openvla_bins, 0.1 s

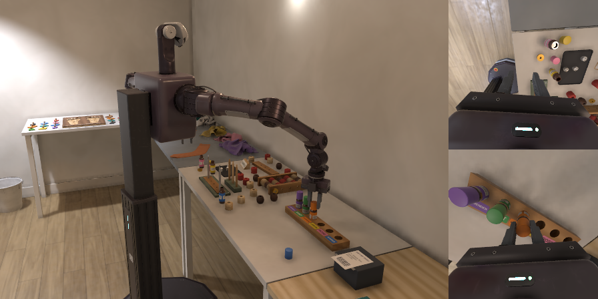R 384 237 1636, 0 96 29, 84 16 -52, 28. L -217 -47 2220, 0 95 30, 98 -7 21, 40. Base. Camera 809, 0 -95 -30

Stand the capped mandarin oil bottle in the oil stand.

128 130 128 128 171 141 0 128 128 128 128 128 128 92 128 128 128
